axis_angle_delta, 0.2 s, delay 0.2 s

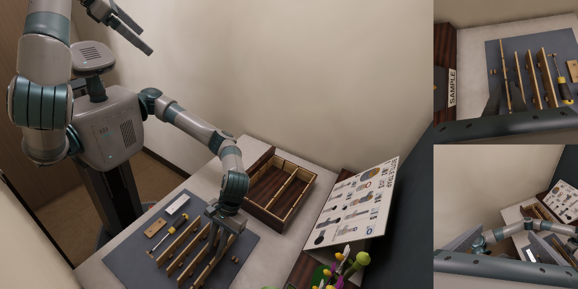R 276 87 677, 18 67 -72, 84 -48 -24, 128. L 703 -94 124, -1 -35 -93, -100 3 0, 25. Base. Camera 914 -410 849, -45 66 -60, 81 58 3

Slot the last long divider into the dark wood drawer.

right position: 0.1 0.1 0.0; rotation: -0.92 0.37 0.12 0.1
left position: -0.1 -0.9 -2.2; rotation: -0.88 -0.45 0.17 0.3
base: 0.0 0.0 0.0
